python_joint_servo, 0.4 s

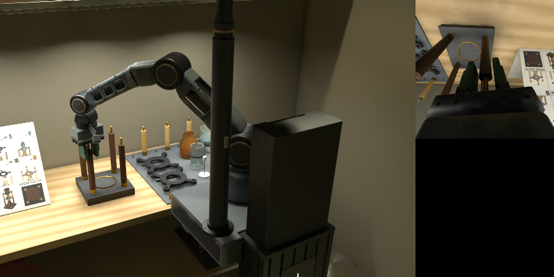R joints -42 41 79 0 60 -148, 461 364 193, 0 0 -100, -18 98 0, 30. Torso joints 588. Base. Camera -929 735 880, 78 -47 -41, -51 -86 2
arm.servo_j([-0.737, 0.711, 1.377, -0.001, 1.054, -2.589])
arm.gripper.move(0.030)
torso.move(0.588)
base.move(0.000, 0.000, 0.000)

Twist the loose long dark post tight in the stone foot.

arm.servo_j([-0.737, 0.711, 1.376, -0.001, 1.054, -2.876])
arm.gripper.move(0.014)
